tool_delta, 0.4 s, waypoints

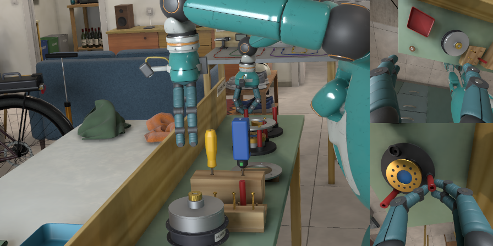R 192 551 2164, -6 100 2, -95 -6 30, 5, tips 0 -12 146, 12 13 147, -12 7 145. L -13 306 1098, 1 100 0, 7 0 100, 126, tips 0 75 145, 12 -74 147, -12 -74 147. Base. Camera 637, -2 26 96, 100 7 0

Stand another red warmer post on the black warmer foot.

R500499500499501500497t500499500i500499500m500500500 L500501499500501500500 B500500500
